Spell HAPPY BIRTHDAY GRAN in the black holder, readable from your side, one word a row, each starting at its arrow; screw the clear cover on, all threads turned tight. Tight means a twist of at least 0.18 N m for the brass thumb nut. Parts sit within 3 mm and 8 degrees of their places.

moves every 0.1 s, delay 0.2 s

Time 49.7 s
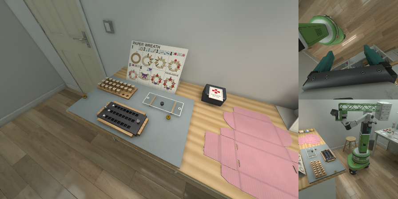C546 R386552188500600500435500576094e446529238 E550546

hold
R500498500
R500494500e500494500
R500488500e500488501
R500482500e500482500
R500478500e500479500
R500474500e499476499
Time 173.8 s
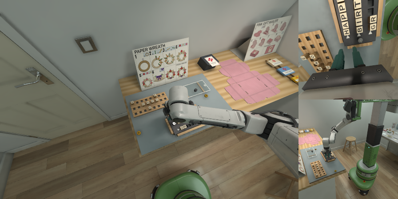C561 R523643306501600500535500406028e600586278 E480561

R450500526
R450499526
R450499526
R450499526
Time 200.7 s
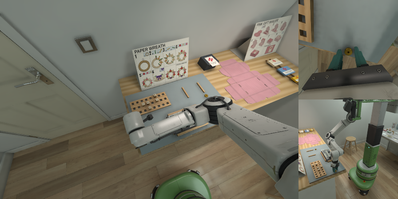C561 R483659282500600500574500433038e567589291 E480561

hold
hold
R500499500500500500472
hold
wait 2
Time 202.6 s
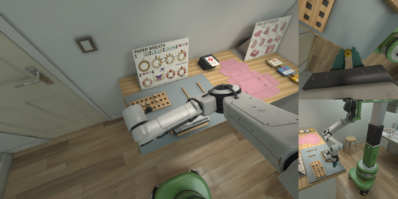C561 R489639284499600501595501468024e573575302 E480561

R548496511500462499500
R549499511500462500500
R548500511499462500500e540459499
R547500511499462500500e537458497
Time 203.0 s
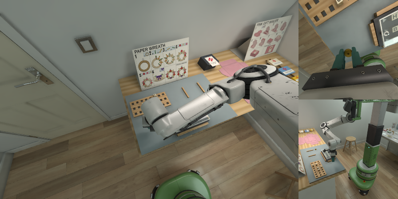C561 R508637288500600501598500521024e589558306 E480561

R547500511500462499500e533457496
R544499510500468499500e528461494
R538500509500479500500e525469491
R529501507500489500500e521481490
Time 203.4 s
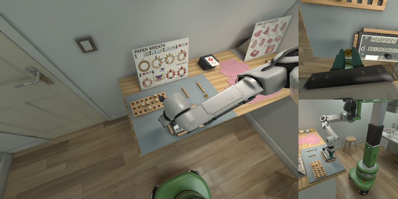C561 R527637292500600500575500567024e603541304 E480561

R521501505500495500500e519493488
R513501503e514502489
R506501501e510509490
R502501500e504509494
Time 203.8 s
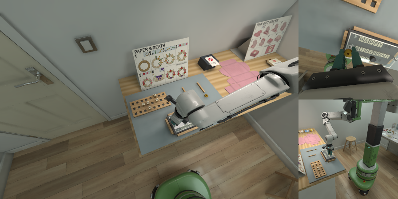C561 R537637295500600500567501574024e611537299 E480561

hold
hold
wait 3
R500506500
R500513500
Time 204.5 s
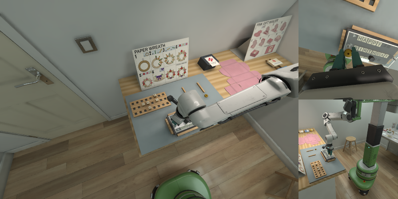C561 R537638295500600500567500574024e613539298 E480561

R500516500
R500516500
R500513499
R500510499
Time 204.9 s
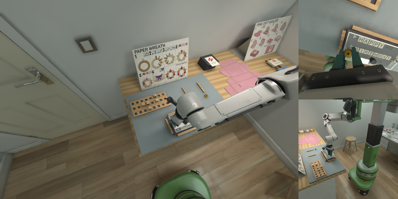C561 R537643295500600500567500574024e612544297 E480561

R500507500e501511495
R500506500500502500500e504517490
R500503500500513500500e510524482
R500502500500527500500
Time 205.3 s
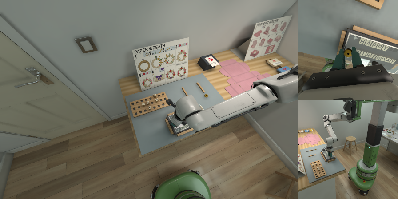C561 R537647295500600500567500574023e612548295 E480561

R500502500500542500500e512535471
R500502500500553500500
R500502500501558500500
R500502500501559500500e504543460
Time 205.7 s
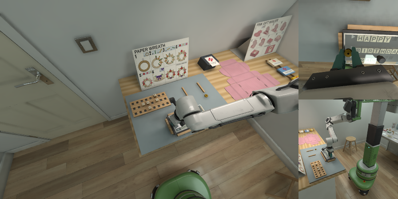C561 R537647295500600500592500539023e617561285 E480561

R500502499500559500500
R500502499500560500500
R500502499501560500500e491541458
R500502499501560500500e489536463
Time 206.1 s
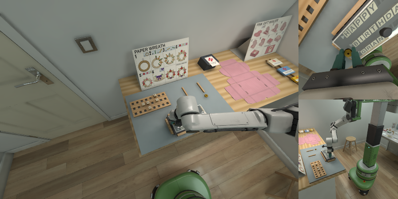C561 R537647295500600500591500458023e618577269 E480561

R500502499500560500500
R500502499500559501500
R500502499500559501500e476534460
R500502499500560500500e478527467
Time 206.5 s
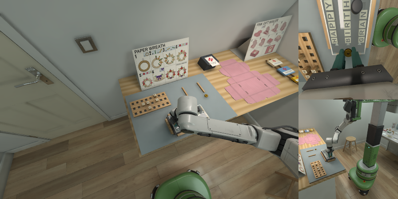C561 R537647295500600500529500404023e612592254 E480561

R500502499500560500500e487514482
R500502499500559500500e495505493
R500502499500559500500e501500500
R500502499501560500500e502499500
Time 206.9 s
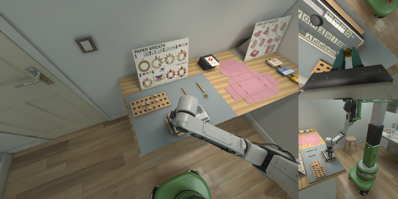C561 R537647295500600500449500414023e606599246 E480561

R500502499501560500500e500501499
R500502499500560500500e498502497
R500502499500559500500e500500499
R500502499500559500500e500500499
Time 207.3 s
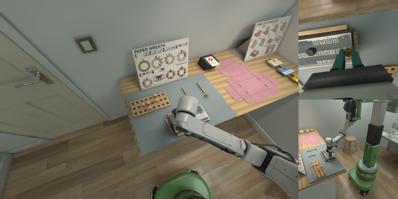C561 R537647295500600500402500481023e605599245 E480561

R500502499500559500500e499501498
R500502499500558500500e500500499
R500502499500550500500e503497502
R500502499500538500500
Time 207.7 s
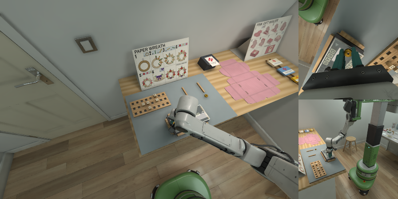C561 R537647295500600500420500560023e605599245 E480561

R500502499500521500500e497503495
R500502499500508500500
R500502499500502500500
hold
